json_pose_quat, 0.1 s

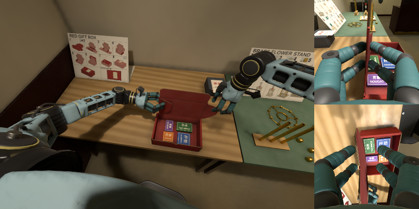R 517 -109 1007, -1 13 -99, -100 -10 0, 35, tips 19 -26 131, 19 26 131, -19 26 131, -19 -25 131. L 496 132 934, 20 -97 -14, -98 -20 -2, 2, tips 18 11 128, 19 -7 127, -19 -8 127, -19 8 128. Base. Head 20 54. Camera 122 25 1473, 54 20 -81, 34 -94 0
{"right": {"position": [0.517, -0.109, 1.007], "rotation": [0.045, -0.739, 0.671, 0.048], "gripper": 0.035, "thumb": [0.019, -0.026, 0.131], "index": [0.019, 0.026, 0.131], "middle": [-0.019, 0.026, 0.131], "ring": [-0.019, -0.025, 0.131]}, "left": {"position": [0.496, 0.132, 0.934], "rotation": [0.411, 0.580, -0.481, 0.513], "gripper": 0.002, "thumb": [0.018, 0.011, 0.128], "index": [0.019, -0.007, 0.127], "middle": [-0.019, -0.008, 0.127], "ring": [-0.019, 0.008, 0.128]}, "base": [0.000, 0.000, 0.000], "head": [0.349, 0.949]}

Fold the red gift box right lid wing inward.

{"right": {"position": [0.546, -0.103, 0.988], "rotation": [0.051, -0.772, 0.631, 0.048]}, "left": {"position": [0.496, 0.132, 0.935], "rotation": [0.411, 0.580, -0.480, 0.514], "gripper": 0.000, "thumb": [0.019, 0.007, 0.126], "index": [0.019, 0.004, 0.121], "middle": [-0.019, 0.005, 0.120], "ring": [-0.019, -0.007, 0.119]}}
